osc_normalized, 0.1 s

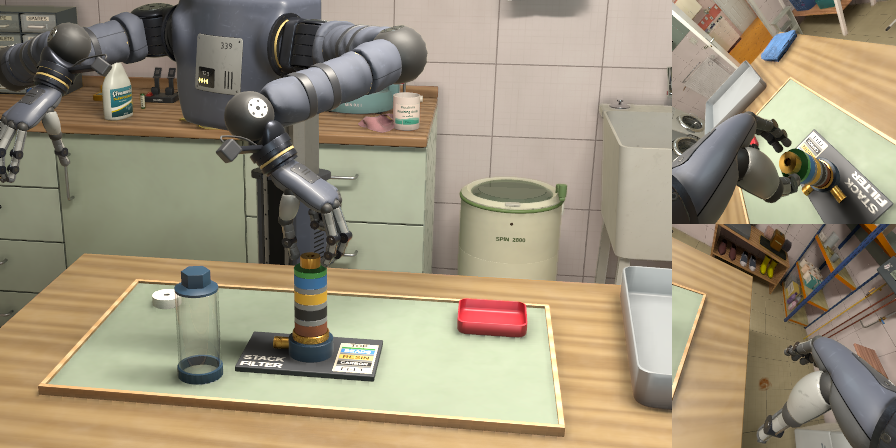R 593 7 241, 0 0 -100, 100 0 0, 96, tips 15 -12 123, 21 106 124, 4 106 125, -13 107 122, -28 104 102. L 528 542 182, 0 0 -100, 23 -97 0, 38, tips 15 -20 124, 24 -73 125, 6 -74 125, -10 -41 63, -22 -40 57. Base. Camera 1605 1353 693, -77 -55 -33, -58 81 0

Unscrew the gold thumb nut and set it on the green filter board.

[0.000, 0.000, 0.000, 0.000, 0.000, 0.000, -1.00, 0.000, 0.000, 0.000, 0.000, 0.000, 0.000, 0.000, 0.000, 0.000, 0.000, 0.000, 0.000, 0.000, 0.000, 0.000, 0.000, 0.000, 0.000, 0.001, 0.000, -0.320, 0.20, 0.000, 0.000, 0.000, 0.000, 0.000, 0.000, 0.000, 0.000, 0.000, 0.000, 0.000, 0.000, 0.000, 0.000, 0.000, 0.000, 0.000, 0.000]
